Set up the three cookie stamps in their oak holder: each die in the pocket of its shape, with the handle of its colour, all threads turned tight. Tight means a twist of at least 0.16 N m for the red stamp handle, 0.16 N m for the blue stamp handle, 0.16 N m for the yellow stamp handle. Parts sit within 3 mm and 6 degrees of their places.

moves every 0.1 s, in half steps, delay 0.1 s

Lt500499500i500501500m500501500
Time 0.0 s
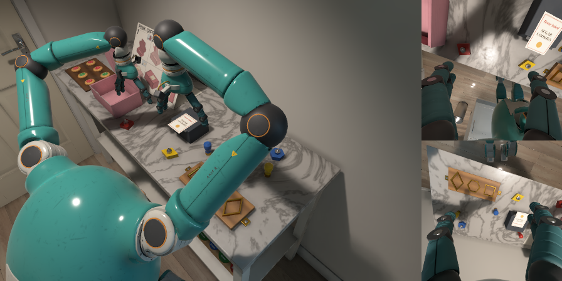C546 R471630405500600500412500548126t500425646i512574647m488574647e521596354 L416658470500600500587500451126t500575645i512426647m488426647e344614454

R506502496 L496506502500504500500t500491500i500509500m500509500
R515506489 L488516507500512500500t500488500i500512500m500512500
R532512476 L475532514500532500500t500489500i500511500m500511500
R554518462 L461548523500556500500t500492500i500511500m500511500
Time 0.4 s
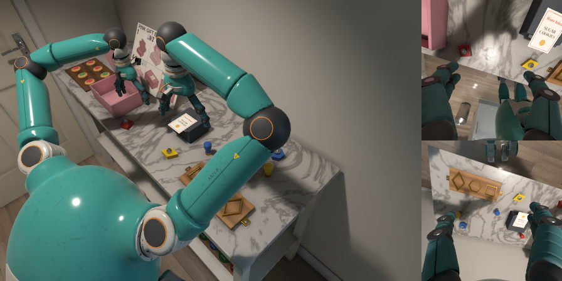C546 R474631403500600500412500548126t500425646i512574647m488574647e522597353 L414661471500600500583500445112t500565646i512437647m488437647e343615454

R573524449 L454562525500578500500t500494500i500511500m500511500
R586530438e552542416 L450566527500594500500t500494500i500511500m500511500e456534495
R592530432e548546407 L448568530500602500500t500494500i500511500m500511500e455530491
R593528430e542552405 L446568530500606500500t500493500i500511500m500511500e459530491
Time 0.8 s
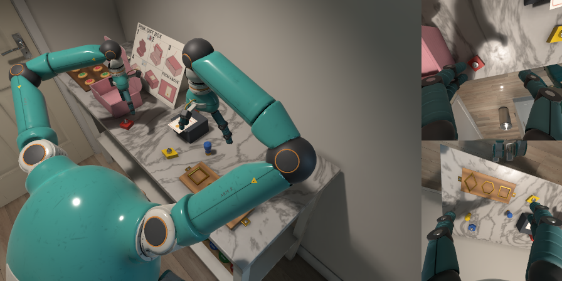C546 R490637391500600500412500548126t500425646i512574647m488574647e532604339 L404674477500600500536500407090t500557646i512449647m488449647e334623454

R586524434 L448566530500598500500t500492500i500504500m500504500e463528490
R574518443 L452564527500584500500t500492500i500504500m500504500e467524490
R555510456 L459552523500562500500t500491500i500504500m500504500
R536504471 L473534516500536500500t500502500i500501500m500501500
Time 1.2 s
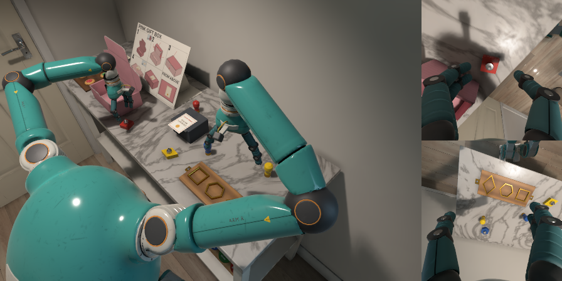C546 R508641378500600500412499548126t500425646i512574647m488574647e539615320 L393689484500600500468500405074t500547646i512457647m488457647e326629452

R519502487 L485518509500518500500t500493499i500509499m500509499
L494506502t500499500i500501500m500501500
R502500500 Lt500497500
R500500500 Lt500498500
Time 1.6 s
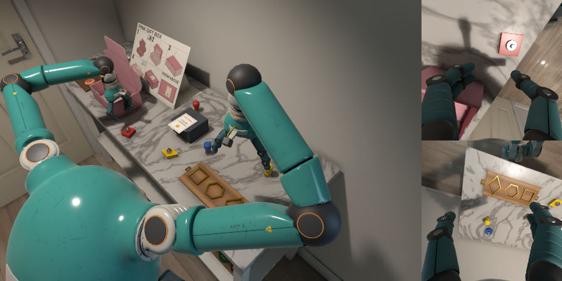C546 R512642375500600500412500548126t500425646i512574647m488574647e540618315 L390692485500600500457500410064t500543646i512462647m488462647e324631451

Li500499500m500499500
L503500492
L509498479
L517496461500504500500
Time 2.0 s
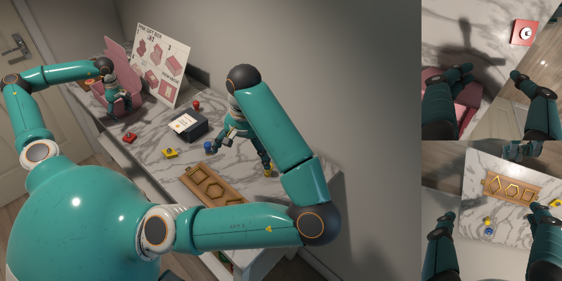C546 R512642375500600500412500548126t500425646i512574647m488574647e540618315 L391692484500600500457500410064t500541646i512460647m488460647e324631451

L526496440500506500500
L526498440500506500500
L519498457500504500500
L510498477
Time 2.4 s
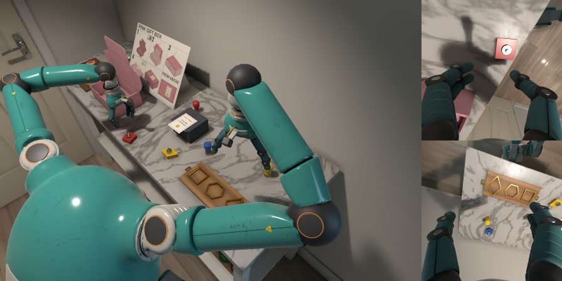C546 R512642375500600500412500548126t500425646i512574647m488574647e540618315 L395691472500600501454501411064t500541646i512460647m488460647e324630451

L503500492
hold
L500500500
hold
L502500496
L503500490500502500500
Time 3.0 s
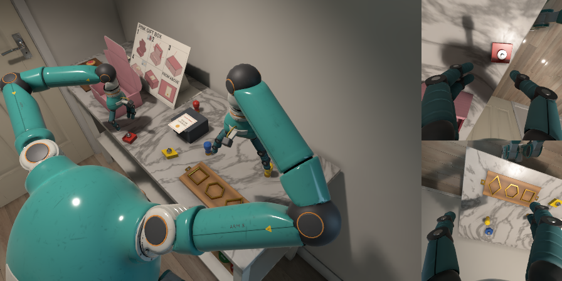C546 R512642375500600500412500548126t500425646i512574647m488574647e540618315 L396691470500600500453500412064t500541646i512460647m488460647e324630451

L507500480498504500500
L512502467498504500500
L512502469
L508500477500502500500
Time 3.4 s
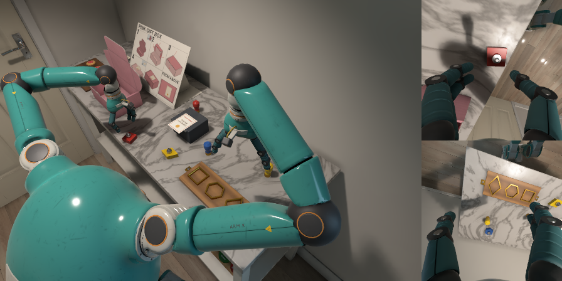C546 R512642375500600500412500548126t500425646i512574647m488574647e540618315 L398691466500600499452499412064t500541646i512460647m488460647e325629451

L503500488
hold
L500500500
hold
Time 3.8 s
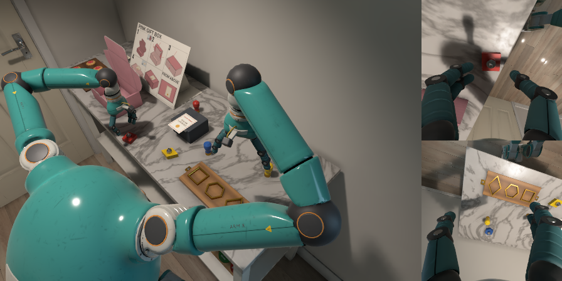C546 R512642375500600500412500548126t500425646i512574647m488574647e540618315 L399691463500600500451500413064t500541646i512460647m488460647e325629452

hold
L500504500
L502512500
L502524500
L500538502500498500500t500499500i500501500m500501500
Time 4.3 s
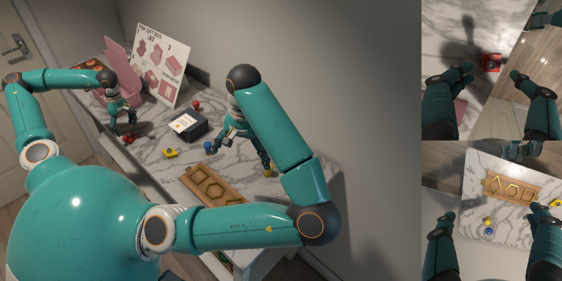C546 R512642375500600500412500548126t500425646i512574647m488574647e540618315 L399693463500600500451500413064t500541646i512460647m488460647e325630452

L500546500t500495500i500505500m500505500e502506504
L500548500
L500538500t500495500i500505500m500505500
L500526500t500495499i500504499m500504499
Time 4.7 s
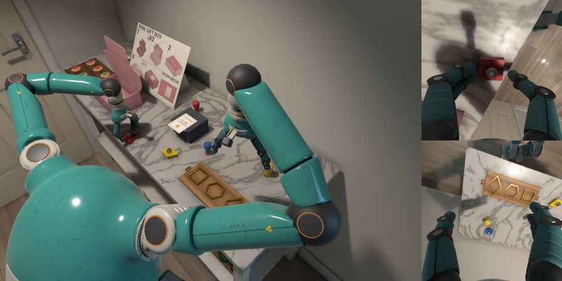C546 R512642375500600500412500548126t500425646i512574647m488574647e540618315 L399703463500600499452499412056t500537646i512464647m488464647e326631453

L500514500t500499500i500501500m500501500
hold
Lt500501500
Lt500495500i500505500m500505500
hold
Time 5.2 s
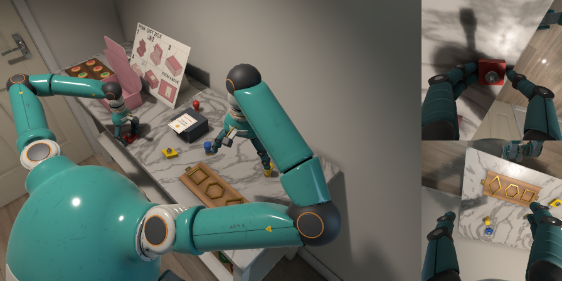C546 R512642375500600500412500548126t500425646i512574647m488574647e540618315 L399706463500600499452499413053t500535646i512465647m488465647e327633454

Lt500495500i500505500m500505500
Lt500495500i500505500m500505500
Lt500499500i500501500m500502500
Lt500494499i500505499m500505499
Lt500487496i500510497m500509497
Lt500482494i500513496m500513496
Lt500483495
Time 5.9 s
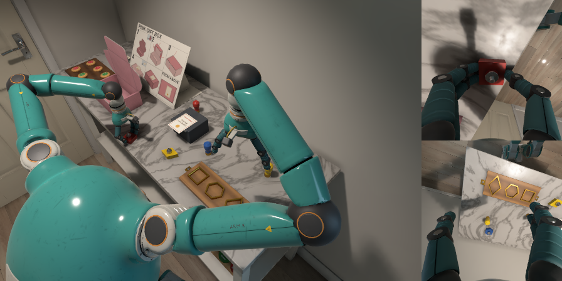C546 R512642375500600500412500548126t500425646i512574647m488574647e540618315 L399706463500600499452499413041t500529645i512471646m488471646e327633454

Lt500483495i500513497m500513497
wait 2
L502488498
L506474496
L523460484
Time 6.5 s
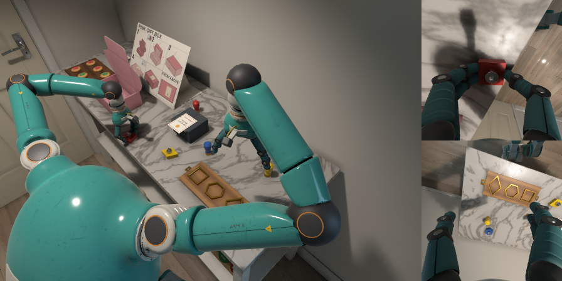C546 R512642375500600500412500548126t500425646i512574647m488574647e540618315 L399704463500600499452499413041t500529645i512471646m488471646e327633453

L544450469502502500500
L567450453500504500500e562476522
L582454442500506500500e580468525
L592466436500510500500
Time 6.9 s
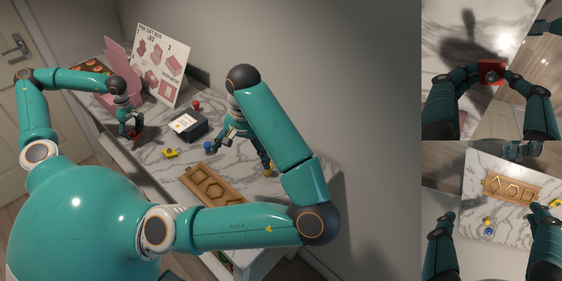C546 R511642375500600500412500548126t500425646i512574647m488574647e540618315 L411694455500600500450500414041t500529645i512471646m488471646e334629456

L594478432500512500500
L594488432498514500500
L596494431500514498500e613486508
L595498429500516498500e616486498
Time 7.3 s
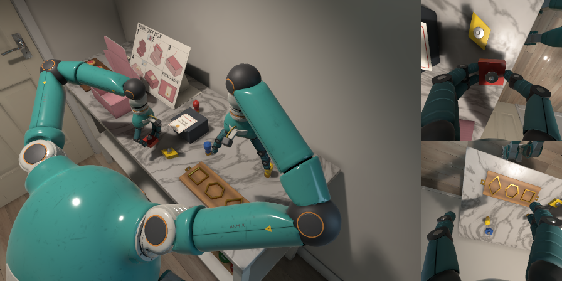C546 R512642375500600500412500548126t500425646i512574647m488574647e540618315 L431689440500600500442500419041t500529645i512471646m488471646e357624461

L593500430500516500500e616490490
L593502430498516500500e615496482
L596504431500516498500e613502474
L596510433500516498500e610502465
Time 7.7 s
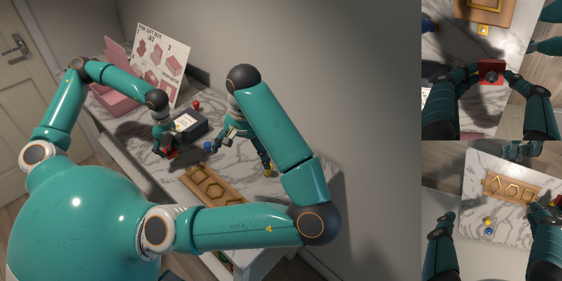C546 R512641375500600500412500548126t500425646i512574647m488574647e540618315 L452690424499600500432499426041t500529645i512471646m488471646e383622459

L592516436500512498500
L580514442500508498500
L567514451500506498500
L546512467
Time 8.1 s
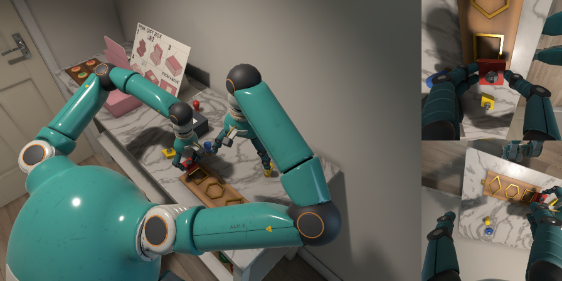C546 R512642375500600500412500548126t500425646i512574647m488574647e540618315 L471693410499600500426499432041t500529645i512471646m488471646e406624450

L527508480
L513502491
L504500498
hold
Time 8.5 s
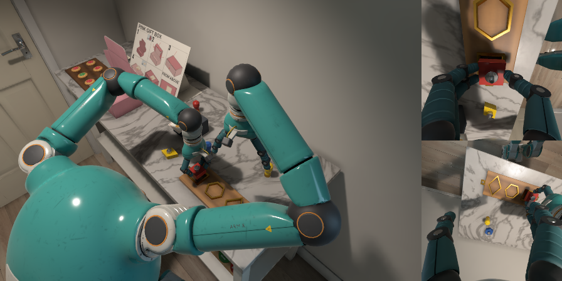C546 R512642375500600500412500548126t500425646i512574647m488574647e540618315 L476694406500600500426500433041t500529645i512471646m488471646e414626445

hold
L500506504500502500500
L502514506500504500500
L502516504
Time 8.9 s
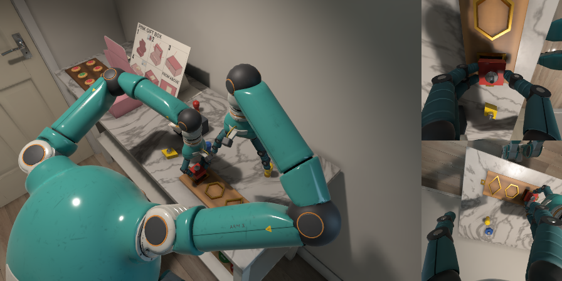C546 R512642375500600500412500548126t500425646i512574647m488574647e540618315 L476695407500600500425500434041t500529645i512471646m488471646e414626446

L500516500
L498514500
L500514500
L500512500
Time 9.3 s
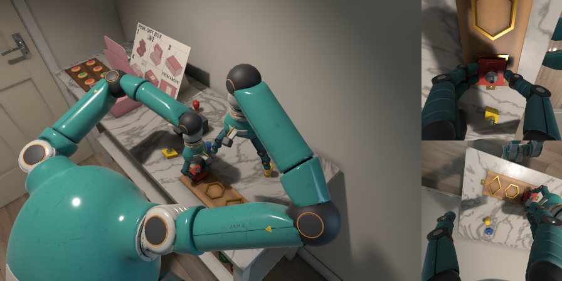C546 R512642375500600500412500548126t500425646i512574647m488574647e540618315 L476699407500600500425500434041t500529645i512471646m488471646e414628446

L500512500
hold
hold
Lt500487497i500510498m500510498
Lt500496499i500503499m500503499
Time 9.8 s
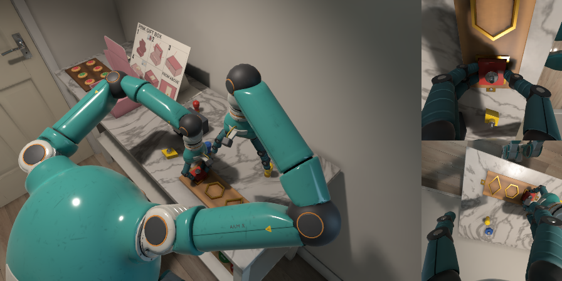C546 R512642375500600500412500548126t500425646i512574647m488574647e540618315 L477701407501600500425500434041t500529645i512471646m488471646e414630446

Lt500501500i500499500m500499500
Lt500502500i500498500m500498500
Lt500502500i500497500m500497500
hold
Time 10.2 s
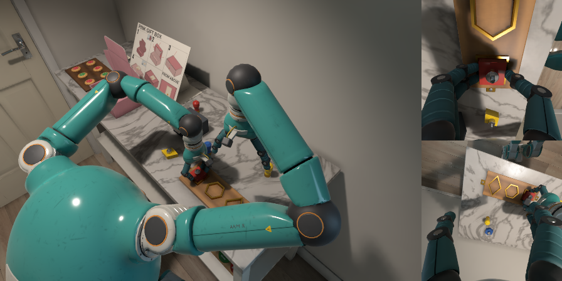C546 R512642375500600500412500548126t500425646i512574647m488574647e540618315 L476701407501600500425500434044t500532646i512471646m488471646e414630446

Lt500503499i500495500m500495500
L500490500t500507500i500493501m500493501
L498476500
L494460506500496500500i500496500
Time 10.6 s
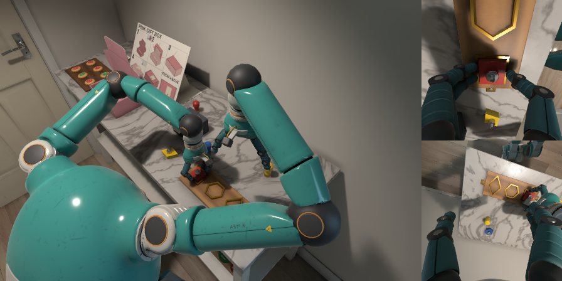C546 R512642375500600500412500548126t500425646i512574647m488574647e540618315 L476700407500600500425500434053t500535645i512466646m488466646e414629446

L487454515500488500500m500498500e478470503
L468462532500470500500e459468515
L451476551500452502500e440476528
L436488564500434502500e426478533
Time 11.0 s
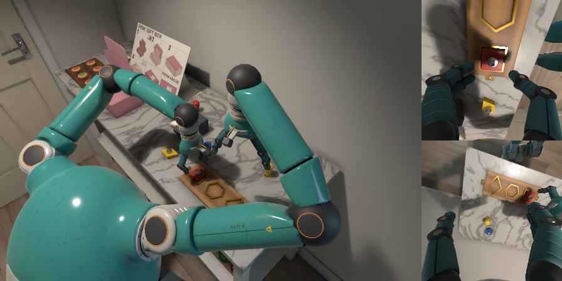C546 R512642375500600500412500548126t500425646i512574647m488574647e540619315 L473692411500600500433500426061t500539645i512462646m488462647e409624448

L428498569500422500500e414480534
L426504569500416500500e410484530
L426508567500416502500e414494526
L434508561500430502500e423494517
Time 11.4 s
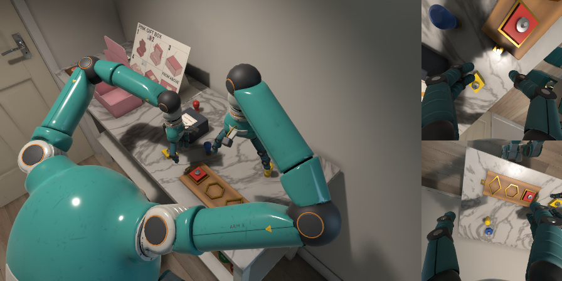C546 R512642375500600500412500548126t500425646i512574647m488574647e540618315 L458691425501600500483500401061t500539645i512462646m488462647e391619455

L443506552500448502500e433492511
L460502537500466500500
L475502522500482500500
L489504509500494502500
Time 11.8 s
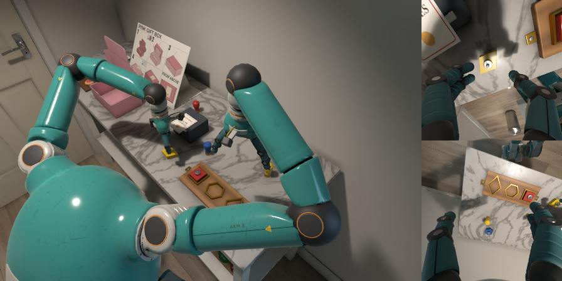C546 R511641375500600500412500548126t500425646i512574647m488574647e540618315 L446692437501600500525500403061t500539645i512462646m488462647e376618458

hold
hold
hold
L500506500
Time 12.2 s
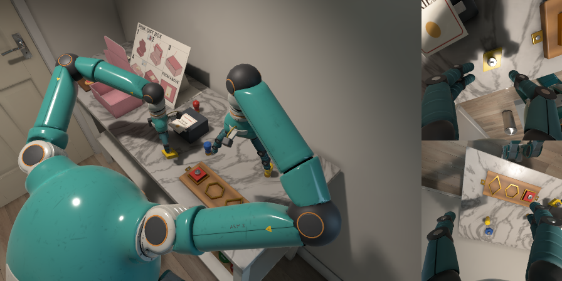C546 R512642375500600500412500548126t500425646i512574647m488574647e540618315 L444692438500600500528500404061t500539645i512462646m488462647e374619459

L502514500
L502528500
L502538500500498500500t500496500i500504500m500504500
L500544500t500495500i500505500m500505500
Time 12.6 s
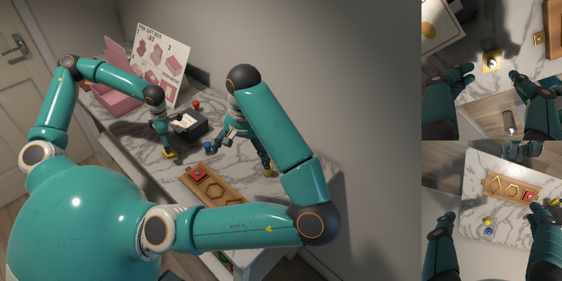C546 R512642375500600500412500548126t500425646i512574647m488574647e540618315 L445695438500600500527500404061t500539645i512462646m488462647e375620459

L500544500t500495500i500505500m500505500
L500534500i500502500m500502500
L500518500t500492499i500506500m500506499
L500508500t500497500i500502500m500503500
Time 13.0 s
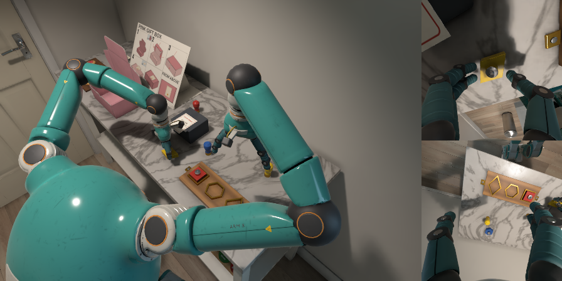C546 R512642375500600500412500548126t500425646i512574647m488574647e540618315 L445704438500600500528500404051t500534646i512466646m488466647e377625461

Lt500501500m500501500
Li500499500m500498500
Lt500496500i500504500m500504500
Lt500495500i500505500m500505500
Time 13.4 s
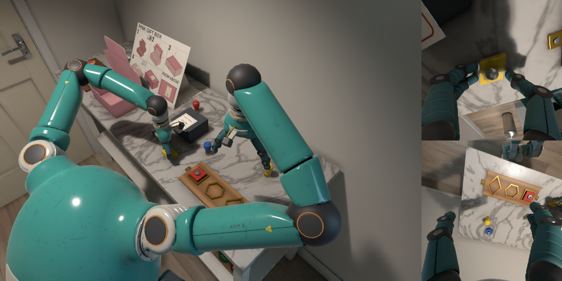C546 R512642375500600500412500548126t500425646i512574647m488574647e540618315 L445705438500600500528500404047t500533645i512468647m488468647e377625461

Li500505500
Lt500501500i500501500m500501500
Lt500494499i500504499m500504499
Lt500487497i500509498m500509498
Lt500482495i500512497m500513497
Lt500484495i500512497
Lt500483495i500514497m500514497
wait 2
L500488500
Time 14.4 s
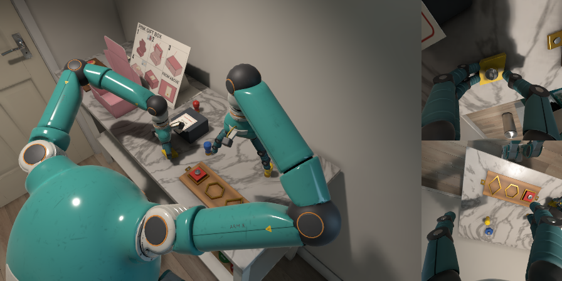C546 R512642375500600500412500548126t500425646i512574647m488574647e540618315 L445705438500600500528500404038t500527645i512473647m488473647e377625461

L502472498500496500500
L511450491500474500500e505466486
L523434480500448500500e517456479
L536428470500424500500e532448470
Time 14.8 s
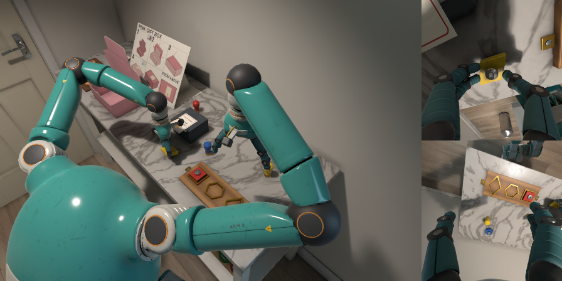C546 R512642375500600500412500548126t500425646i512574647m488574647e540618315 L446699437500600500536500407038t500527645i512473647m488473647e377622460

L541430461500408500500
L543438457500414500500
L539448459500430500500
L530464468500454500500
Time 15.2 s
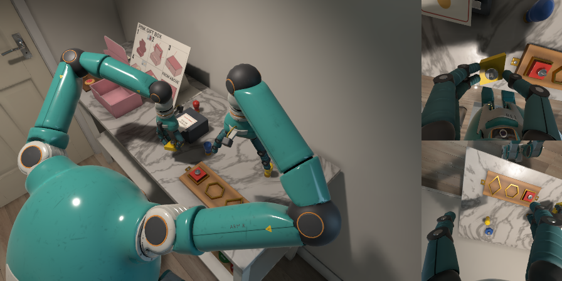C546 R512642375500600500412500548126t500425646i512574647m488574647e540618315 L454684429500600500584500445038t500527645i512473647m488473647e385611453

L519478479500476500500
L509490489500490500500
hold
hold
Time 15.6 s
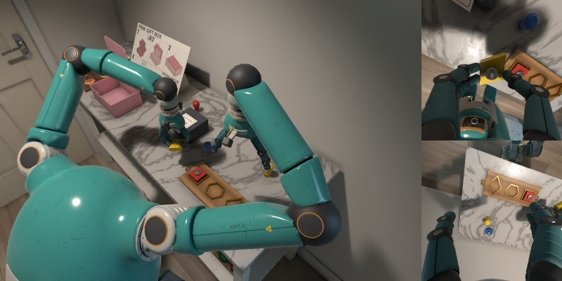C546 R512642375500600500412500548126t500425646i512574647m488574647e540618315 L459679424500600500594500466038t500527645i512473647m488473647e389607448

hold
B501499497
B502498486
B504496472
B506493458
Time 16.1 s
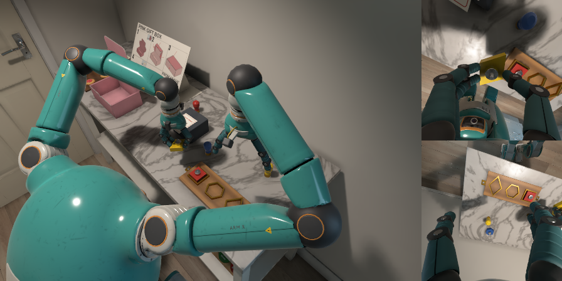C546 R512642373500600500413500549126t500425646i512574647m488574647e540618313 L461679423500600500593500464038t500527645i512473647m488473647e392607449

B507491446
L502500500 B509490437
B510489432
B510488429
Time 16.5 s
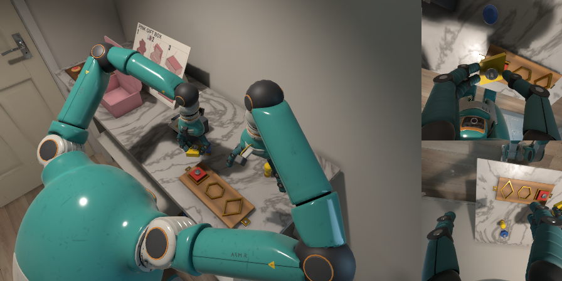C546 R521642357500600500422500562126t500425646i512574647m488574647e539618293 L478679414500600500587500450038t500527645i512473647m488473647e414607451

B509488429
B509489433
B508491441
B507493451
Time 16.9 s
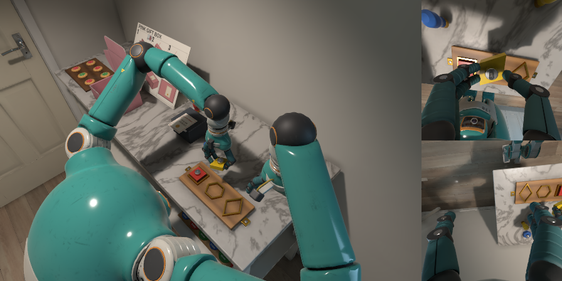C546 R529642333500600500437500578126t500425646i512574647m488574647e533618267 L499679398500600500574500433038t500527645i512473647m488473647e444607447

B505494462
B503496476
B501498490
hold
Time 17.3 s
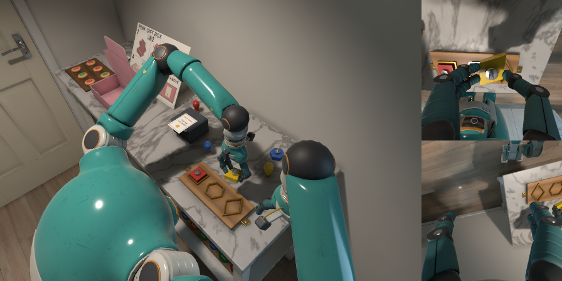C546 R531642319500600500447500585126t500425646i512574647m488574647e527618253 L509679388500600500565500424038t500527645i512473647m488473647e461607443

hold
hold
hold
hold
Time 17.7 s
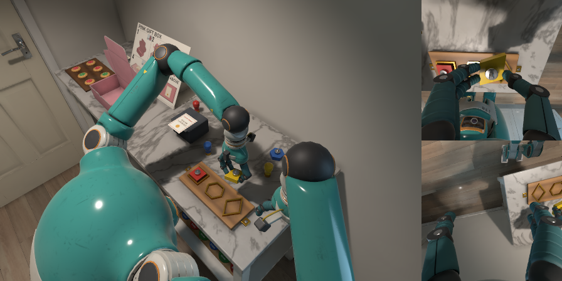C546 R531642319500600500447500585126t500425646i512574647m488574647e527618253 L509679388500600500565500424038t500527645i512473647m488473647e461607443

hold
hold
L497508492500494500500
L497518482500484500500
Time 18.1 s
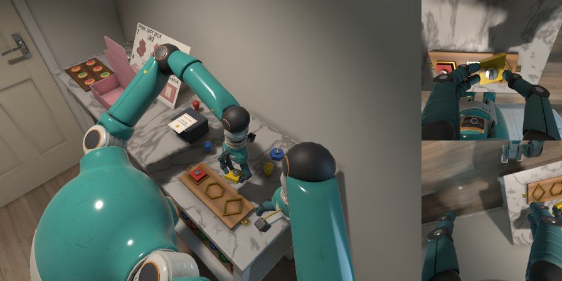C546 R531642319500600500447500585126t500425646i512574647m488574647e527618253 L509679387500600500566500425038t500527645i512473647m488473647e461607443

L494530466500462500500
L493540454500444500500
L491546451500436500500
L491546453500438500500e523490452
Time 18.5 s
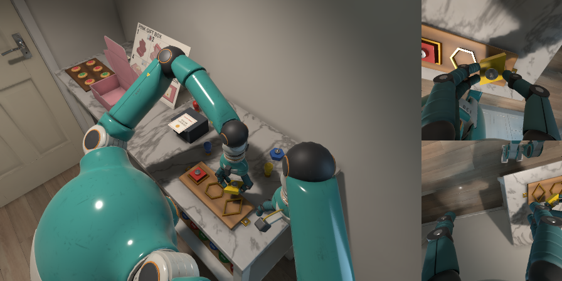C546 R531642319500600500447500585126t500425646i512574647m488574647e527618253 L508687379500600500586500449038t500527645i512473647m488473647e464606438

L494534464500456500500e517492459
L496520476500476500500
L497510488500490500500
hold
